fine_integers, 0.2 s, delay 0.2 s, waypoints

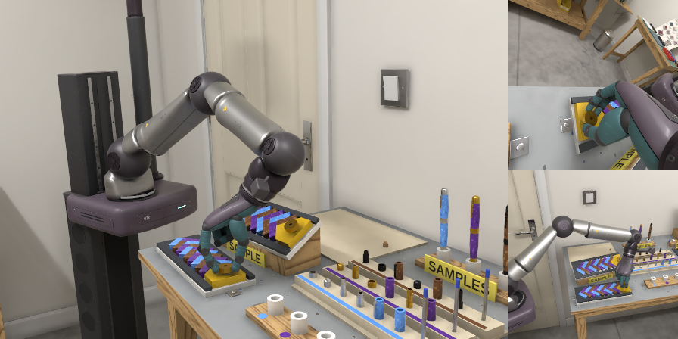R 585 -187 906, 0 0 -100, -86 -51 0, 20, tips 15 29 124, 24 63 125, 6 64 125, -11 43 56, -22 42 51. Base. Camera 1246 -856 1295, -64 74 -22, 76 65 -4
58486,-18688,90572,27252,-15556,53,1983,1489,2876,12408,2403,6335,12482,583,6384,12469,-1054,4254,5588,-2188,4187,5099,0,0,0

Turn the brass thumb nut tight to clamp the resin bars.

58414,-18748,90647,30818,-6014,46,2954,1513,2359,12433,2349,6822,12494,600,6909,12488,-968,4123,5711,-2142,4191,5114,-35,-56,3
